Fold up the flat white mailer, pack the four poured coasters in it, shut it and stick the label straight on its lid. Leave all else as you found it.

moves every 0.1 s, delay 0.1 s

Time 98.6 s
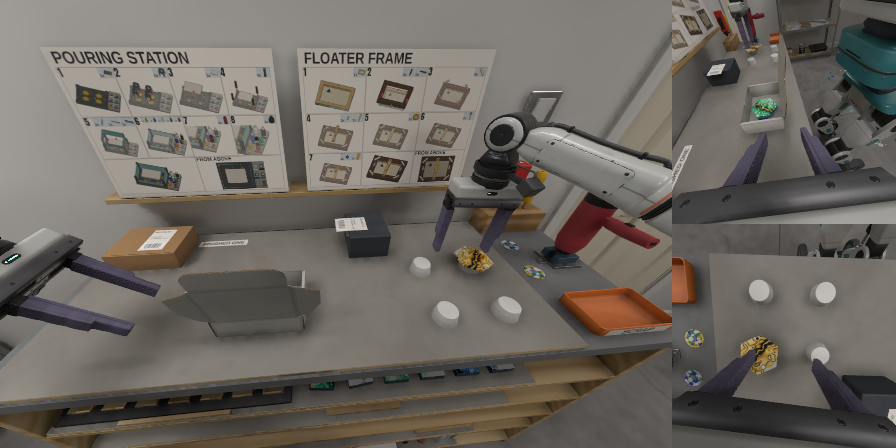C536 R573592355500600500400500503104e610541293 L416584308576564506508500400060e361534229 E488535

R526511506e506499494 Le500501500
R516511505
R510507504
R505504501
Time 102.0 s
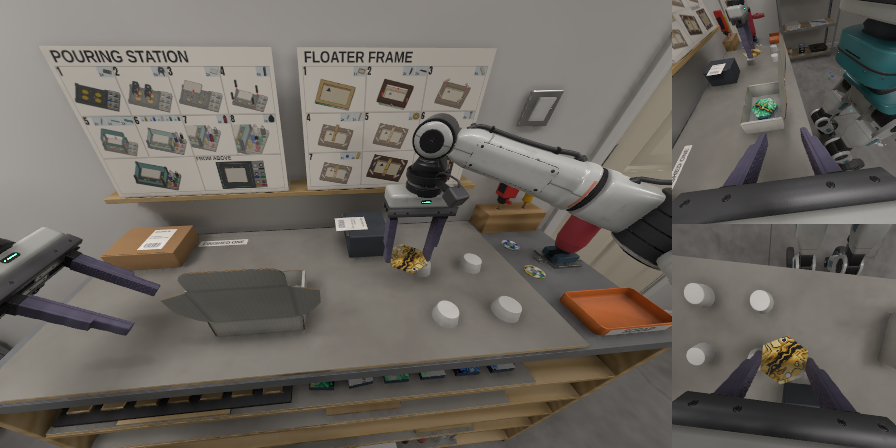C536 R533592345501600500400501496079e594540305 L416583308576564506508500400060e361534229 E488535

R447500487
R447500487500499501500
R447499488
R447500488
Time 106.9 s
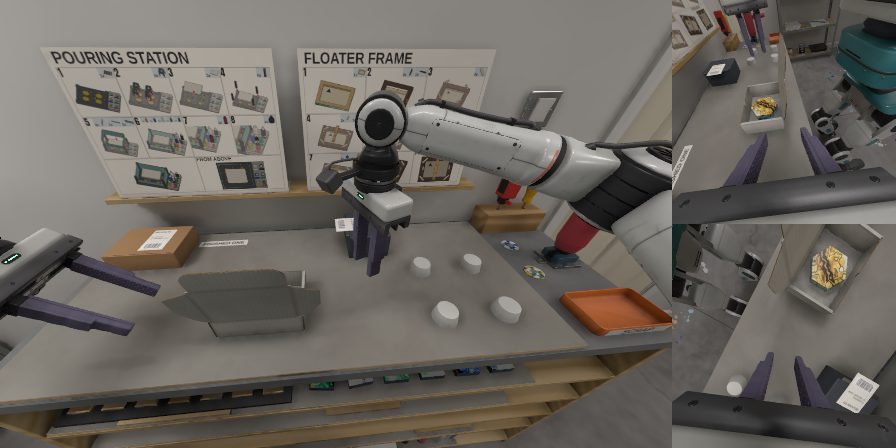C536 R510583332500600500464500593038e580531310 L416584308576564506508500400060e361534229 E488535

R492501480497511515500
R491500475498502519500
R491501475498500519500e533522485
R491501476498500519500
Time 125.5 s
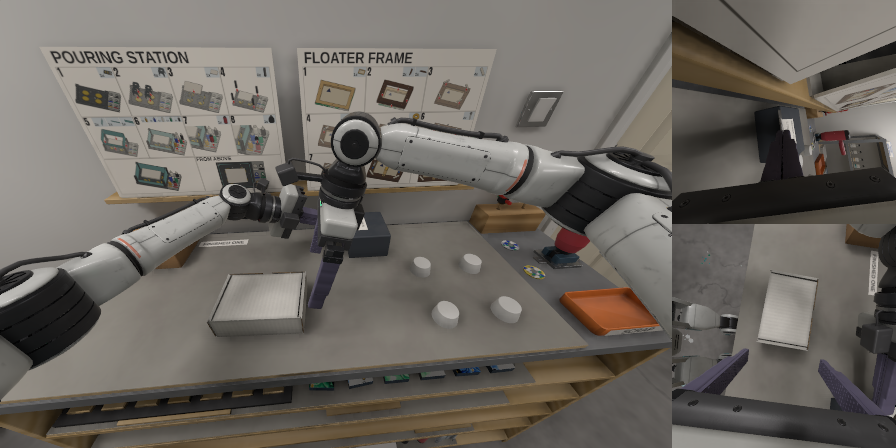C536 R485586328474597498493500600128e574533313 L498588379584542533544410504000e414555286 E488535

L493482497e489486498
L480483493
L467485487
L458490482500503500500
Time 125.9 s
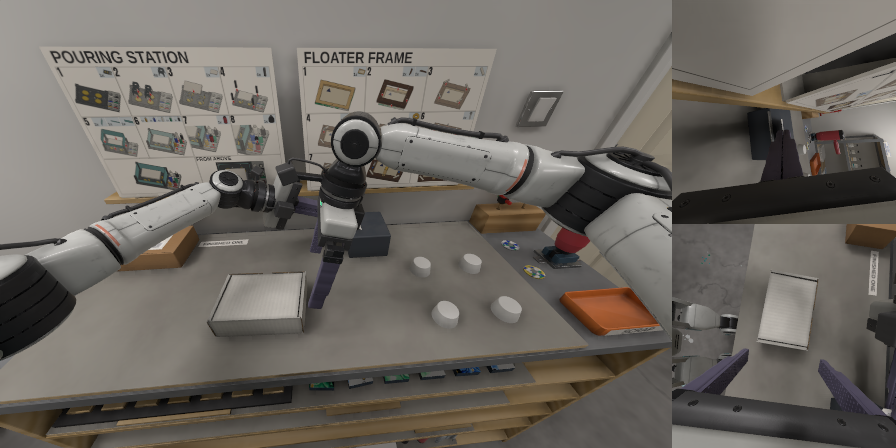C536 R485586328474597498493500600128e574533313 L494580377584542534544410504000e408550285 E488535

L456495477500505500500
L456499474500506500500
L456502473500507500500e473503482
L456503473500508499500e476501481
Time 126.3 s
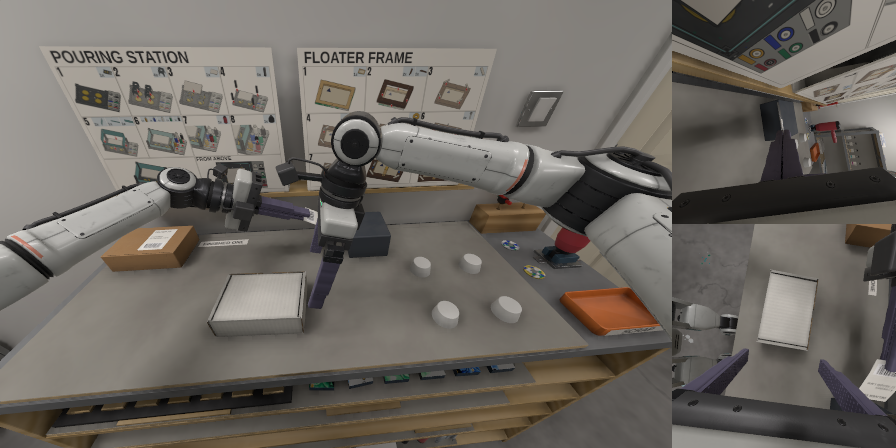C536 R485586328474597498493500600128e574533313 L475577368586543529544410501000e393550277 E488535

R497500500500500499500 L457503473500508499500
R483502498500500495500 L456503473499508500500
R467504496501501491500 L456502473499508500500e486508484
R457505495501501489500 L455503473500508500500e487505485
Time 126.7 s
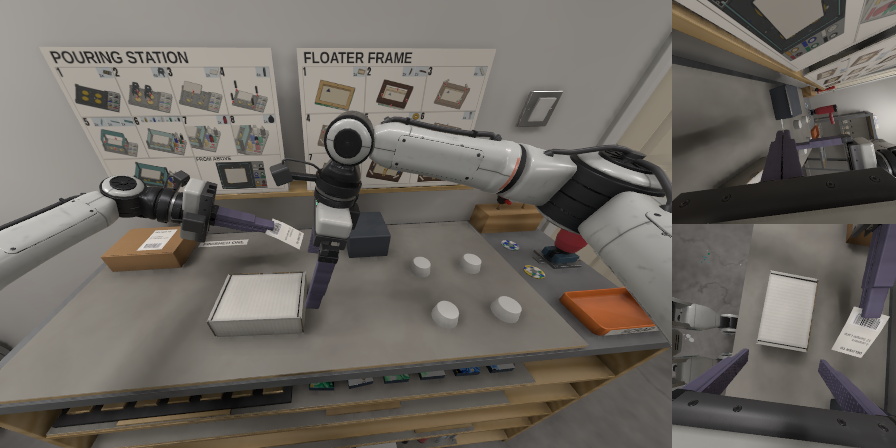C536 R482586328477597498493500600128e569532314 L456578356588542520544410497000e383551269 E488535

R456505495501501488500 L455504473500507500500e487502485
R462503496501501490500 L456502473500507500500
R470503497501501492500 L456502473499508500500
R479502498501501494500 L456502473499508500500
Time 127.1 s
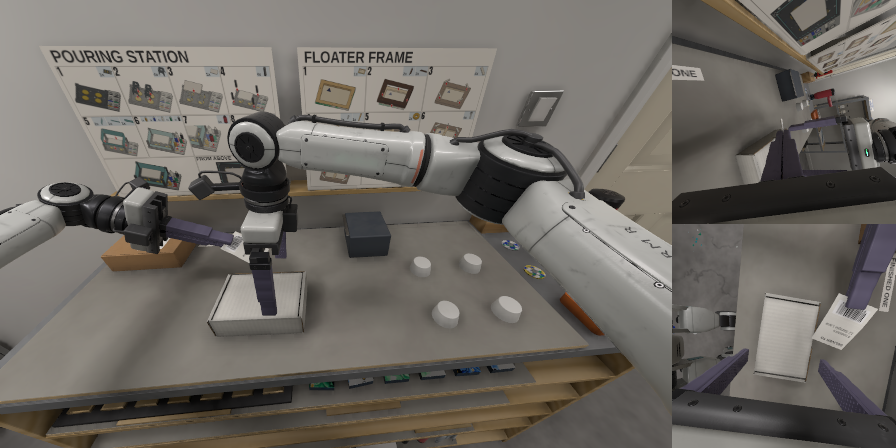C536 R464588326494600499494501600128e542528313 L436579344590542511543410492000e378553262 E488535

R487501499 L458503474500507500500
R493500500501500499500 L464503477500506501500
L472501482500505501500
L481500488500504500500
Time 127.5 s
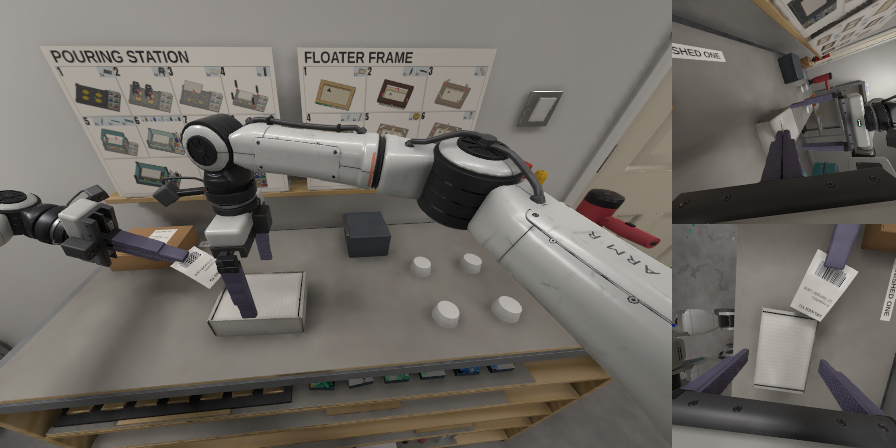C536 R457589325500600500495500600128e530528310 L418580333591542501542410488000e375552259 E488535

L487501492e500495503
L494501496
hold
L501500500499501500500
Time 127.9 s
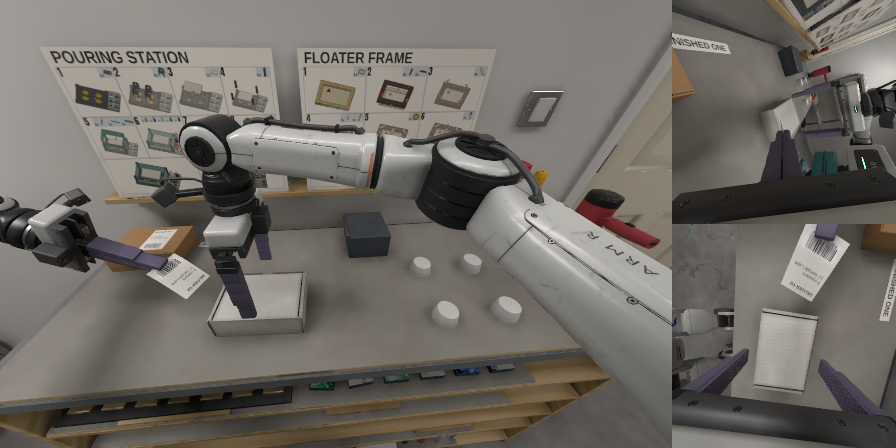C536 R457589326500600500495500600128e530528310 L412581329591542498541410486000e375551259 E488535

hold
hold
R500513499
R501526499
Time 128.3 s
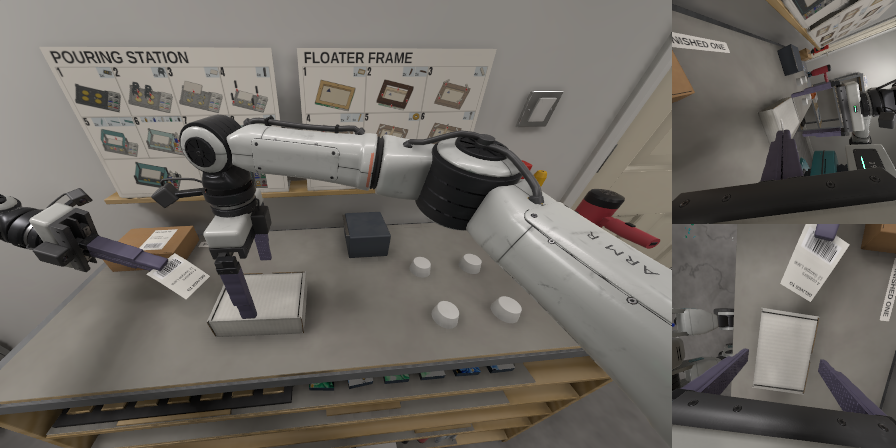C536 R457589325500600500495500600128e530528310 L412581329591542497541410487000e376551260 E488535

R501528500e503511502
R500523501500501500500
R500513500
hold
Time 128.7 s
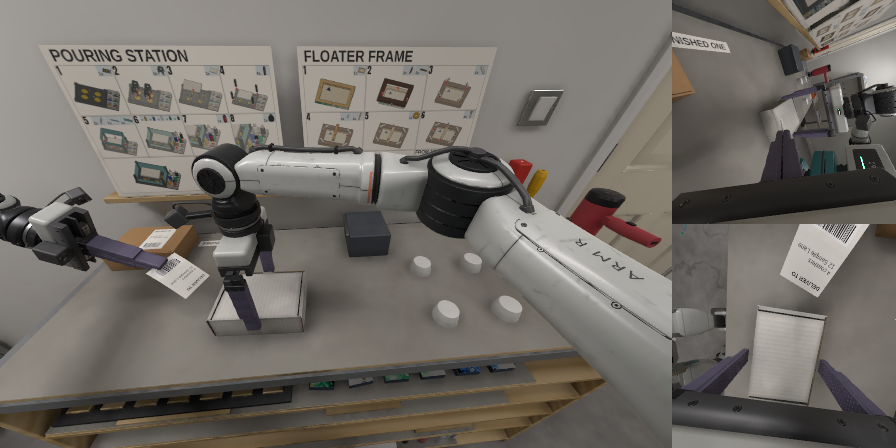C536 R457599325500600500496500600128e531532311 L412580329591542497541410487000e376551260 E488535

hold
R500500500500500500485
hold
hold
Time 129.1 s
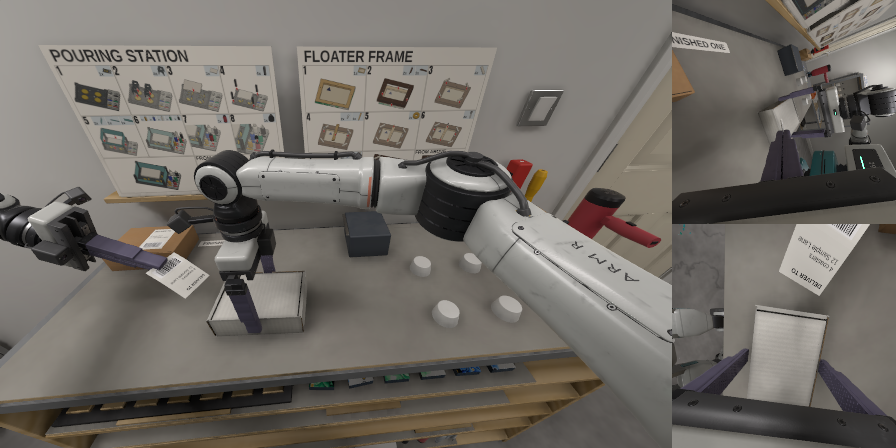C536 R457600325500600500496500600128e531533311 L412580329591542497541410487000e376551260 E488535

hold
R500500500500497500500
R500500500500486500500
R500500500500475500497
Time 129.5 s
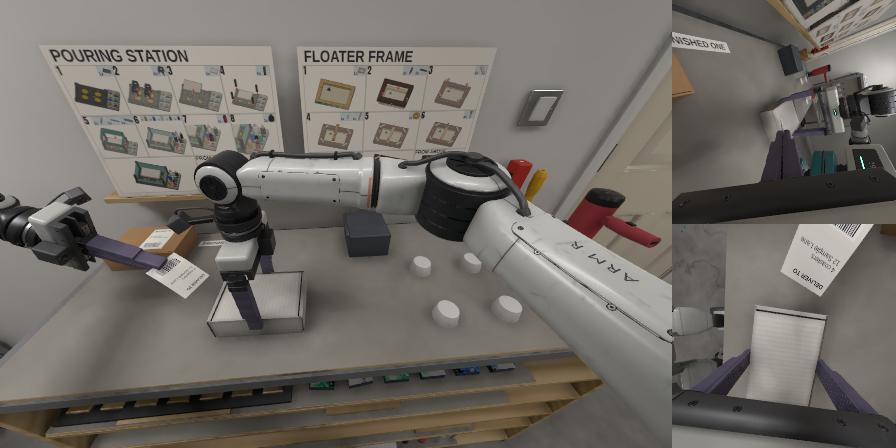C536 R457600325500600500491500600116e531533311 L412580329591542497541410487000e376551260 E488535

R500500500500470500500
R500500500500468500500
R500500500500468500500e501498500
R500500500500469500500
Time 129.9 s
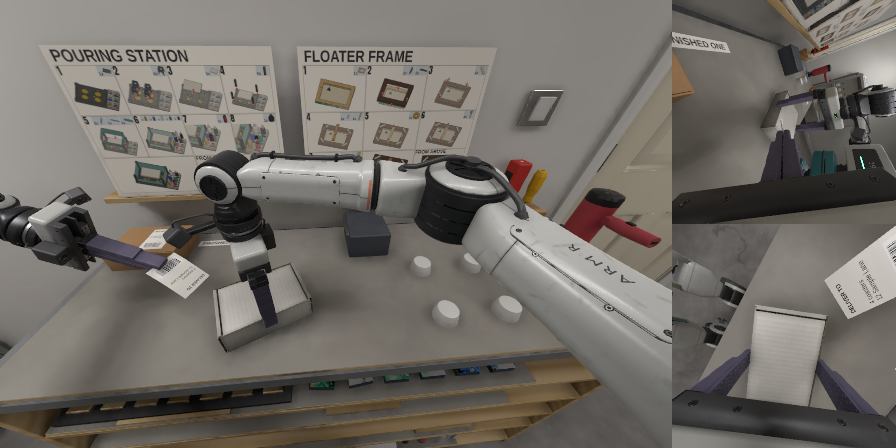C536 R457600325500600500448500585116e531534311 L412580329591542497541410487000e376551260 E488535

R500500500500469500500
R500500500500468500500
R500500500500468500500
R500500500500471500513
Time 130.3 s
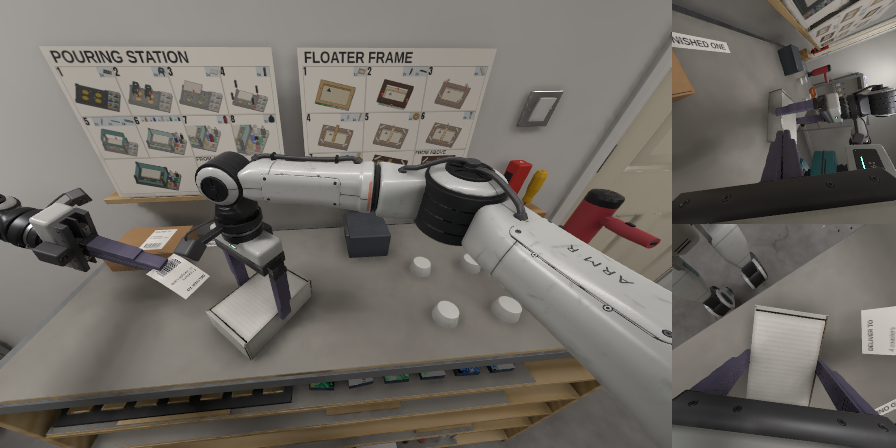C536 R457601325500600500414500552116e531534311 L412581329591542497541410487000e376551260 E488535

R500499500500482500500
hold
R500499500500499500500
hold
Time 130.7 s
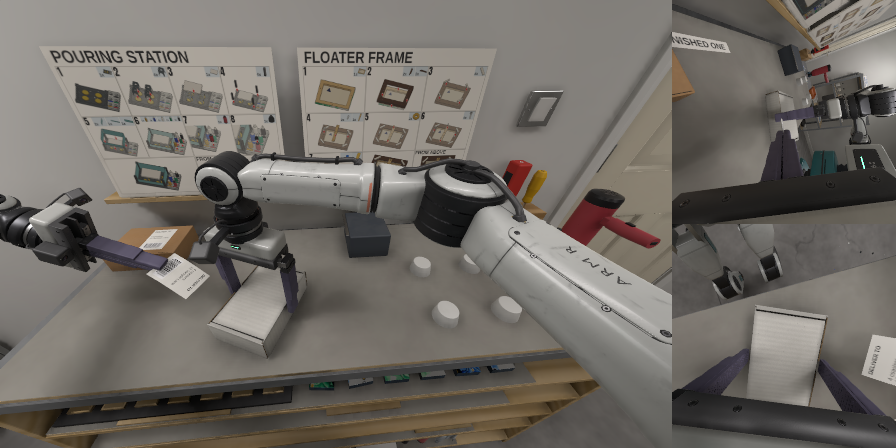C536 R457601325500600500405500532128e531535311 L412581329591542497541410487000e376551260 E488535

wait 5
R500498500
R500486500
R502473499500500500460e501484499
R511469496500500500460e511480501
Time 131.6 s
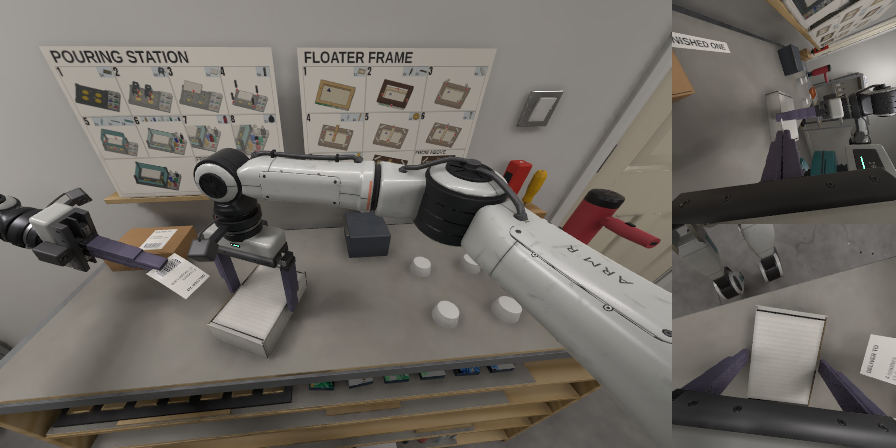C536 R457598325500600500405500532128e531534311 L412581329591542497541410487000e376551260 E488535

R521472493500500500460
R523479493
R521485493499500499460
R515491494499500499460
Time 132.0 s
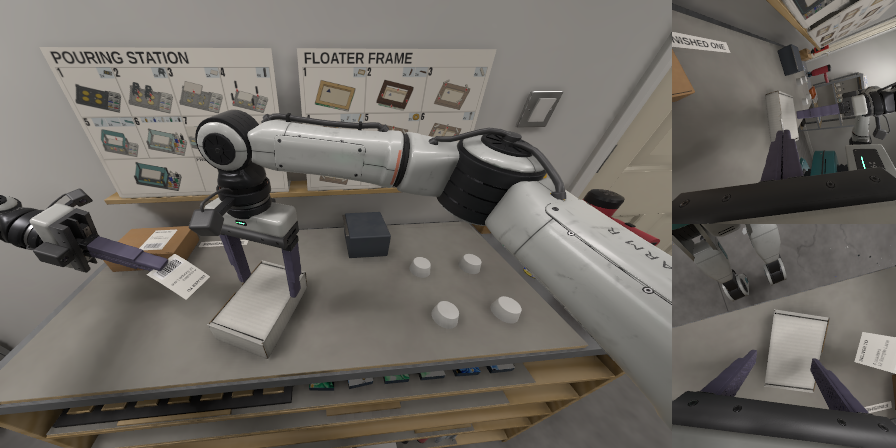C536 R464586323499600501405499532089e539527312 L412581329591542497541410487000e376551260 E488535

R509494496500500500460
R505497499500500500460
R502499500499500500460
R500501500499500499460
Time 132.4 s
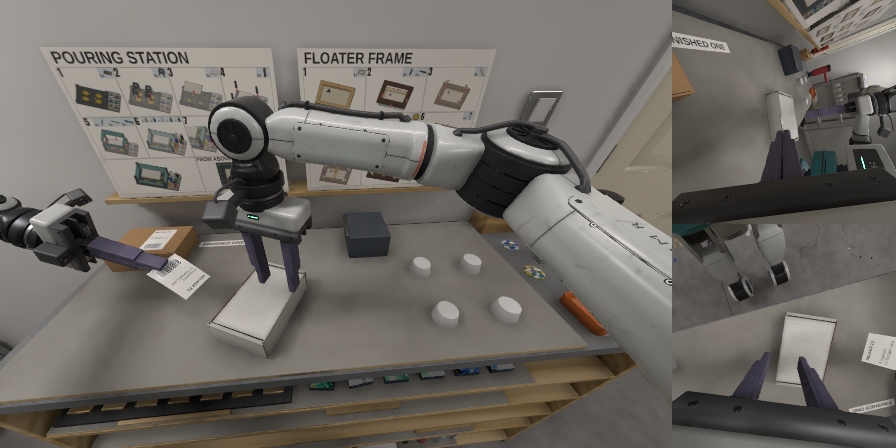C536 R469583321500600501405499532043e543526313 L412581329591542497541410487000e376551260 E488535

R500501500500500499478
hold
hold
L516502500
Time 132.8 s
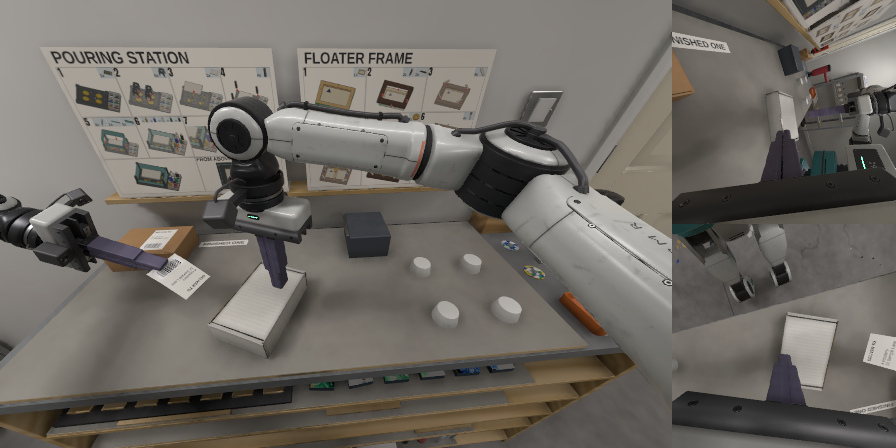C536 R469584321501600500405500531000e543526313 L412581329591542497541410487000e376551260 E488535

L532502498
L542502496
L545502496
L546503497e496503492
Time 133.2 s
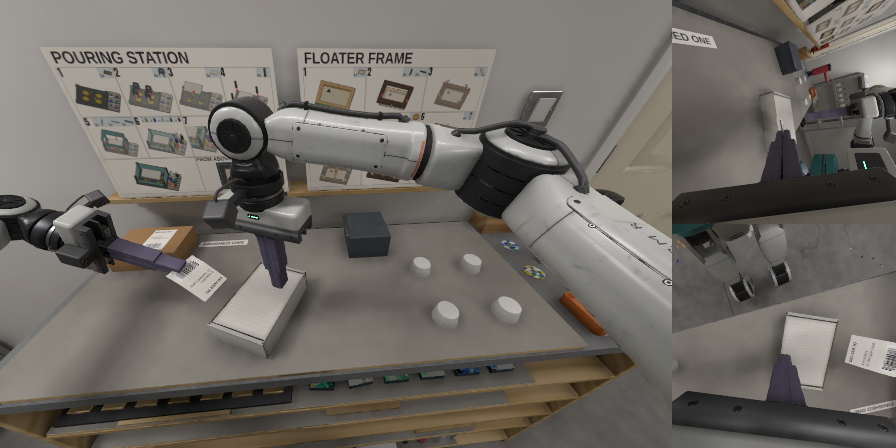C536 R469584321500600500405500532000e543526313 L424582329591542497541410487000e373553256 E488535

L545503497
L544503497501500500500
L540504497
L529510498
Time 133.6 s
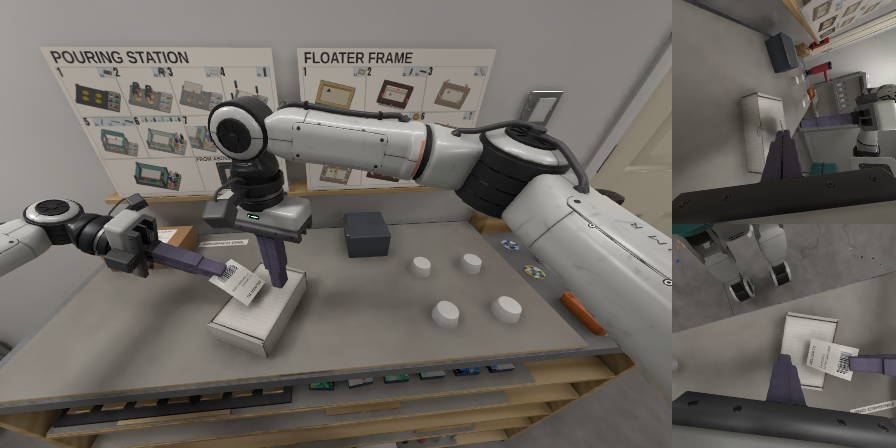C536 R469583321500600500405500532000e543526313 L443583327591542497542410486000e372555254 E488535

R498502500 L517515499
R493513502 L506516500
R489525503 L499514501
R490526503 L496513502
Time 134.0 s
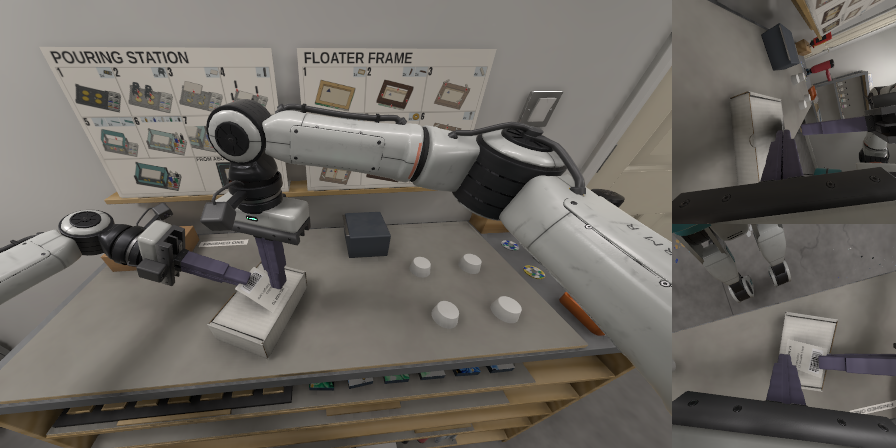C536 R468586322500600500405500532000e542527313 L452588326591542497542410486000e374558255 E488535

R493521502 L497512501
R496517501e498505500 L499507500
R498515500 L500502500500500500512e499497500
R500508500
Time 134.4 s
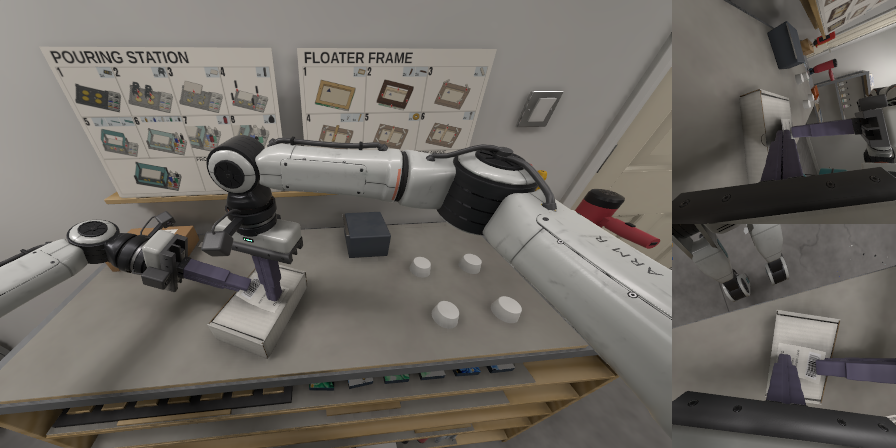C536 R465596323501600500405501532000e539532313 L451593327591542498541410486000e374560255 E488535

hold
R500503500 L499500500
L496499500
L483495502
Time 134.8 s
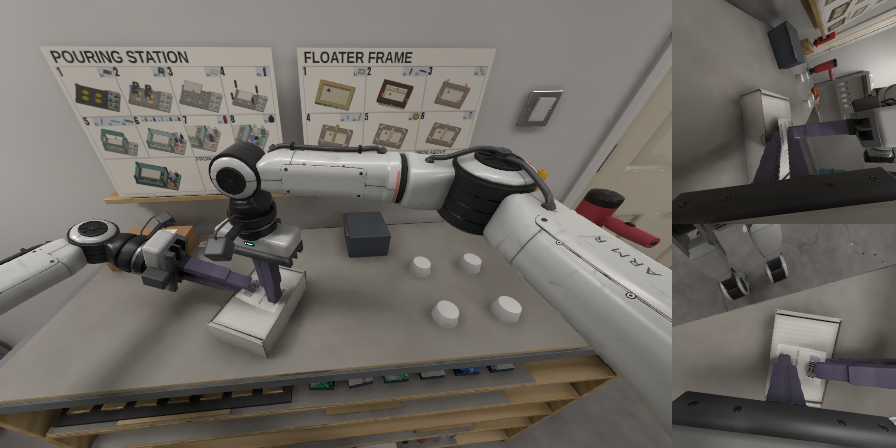C536 R465597323500600500405500532000e539532313 L451593327591542498541410486012e374559255 E488535

L467490504
L457484504
R500502500500500500518 L455480503
R500495500 L455478503
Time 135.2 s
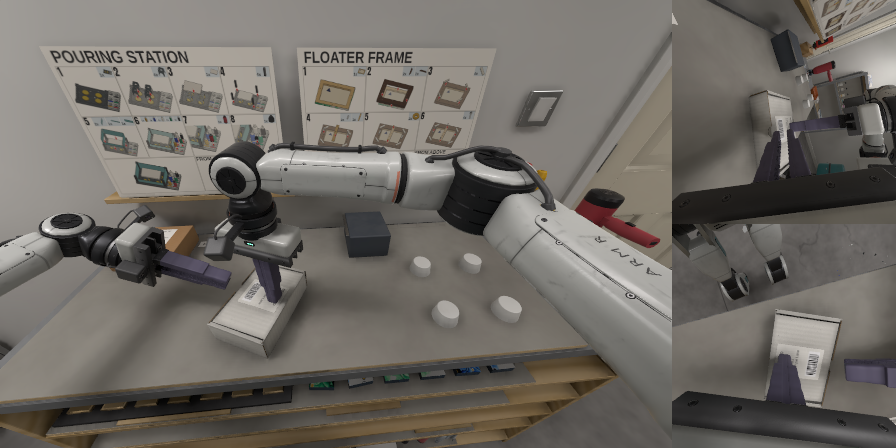C536 R465597323500600500405500532000e539532313 L439588328591542498541410486012e373557255 E488535

R497489501 L456478503499500501528e502485508
R481489506 L458480503e505485511
R467497511 L463484502e507488514
R473508508 L478493502e505491508
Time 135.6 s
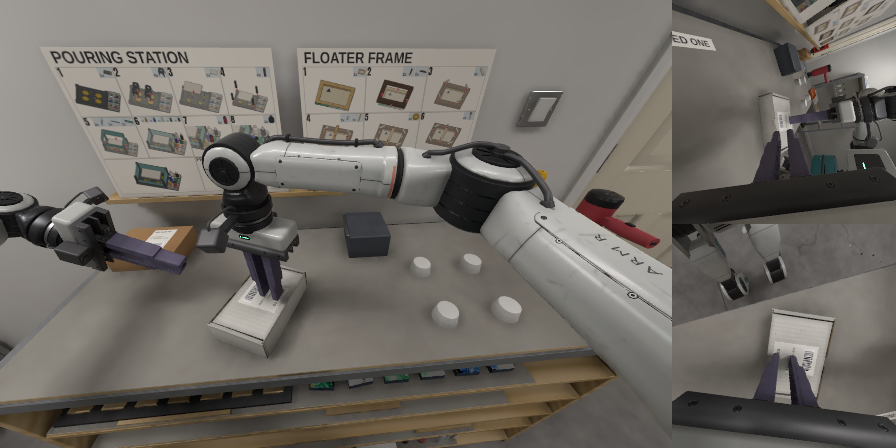C536 R461594324500600500405500532018e535531312 L419579329590543498542410487012e373552257 E488535

R489515503 L493498501e502496504
R499511501
hold
hold
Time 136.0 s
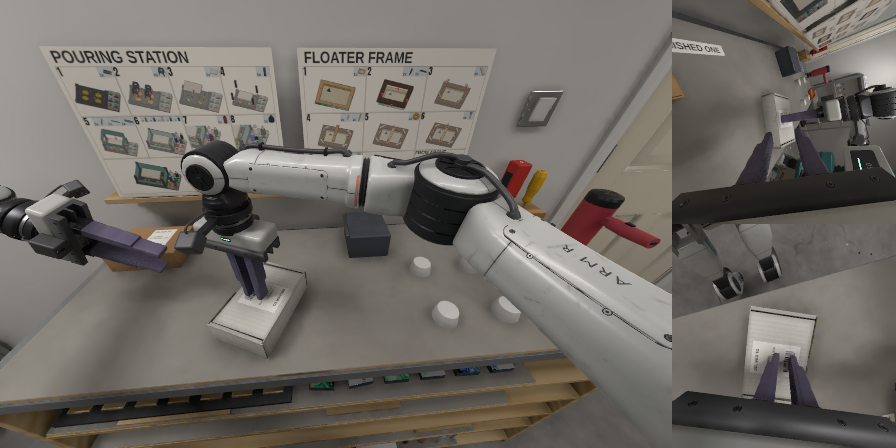C536 R454597326500600500405500532018e527533310 L413577330590543498542410487040e375549260 E488535

hold
hold
hold
R504487500
R509473500500500500540
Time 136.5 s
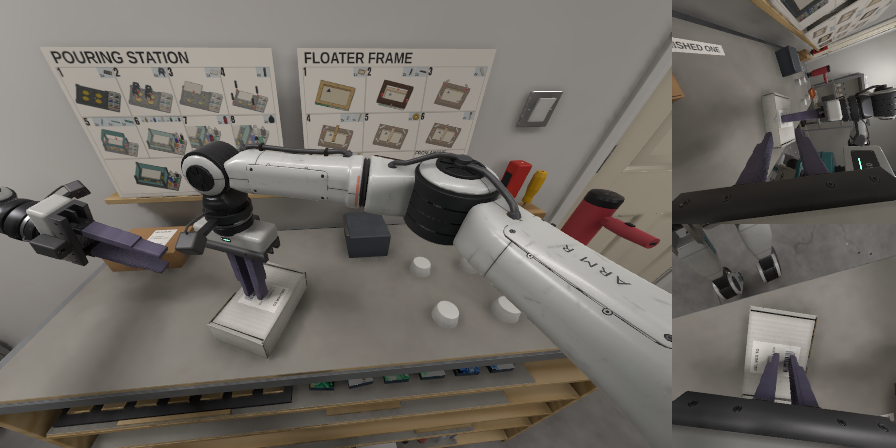C536 R454597326501600500405500532018e527533310 L414577330590543497542410487040e375549260 E488535

R523471500500500500540
R536479499500500500540
R543484499500500500540e544489508
R545486499499500500540
